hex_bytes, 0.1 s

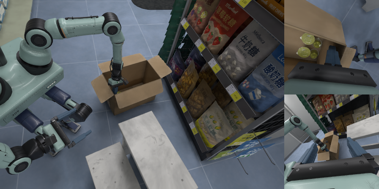R -160 633 314, 68 16 71, 64 33 -69, 94. L -65 1003 736, -4 94 -35, -75 -26 -61, 0. Camera 1259, 11 80 59, 99 -13 0

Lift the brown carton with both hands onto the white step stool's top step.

76F8258F580D74A86C00076E8C88197D57ED7F7FFF
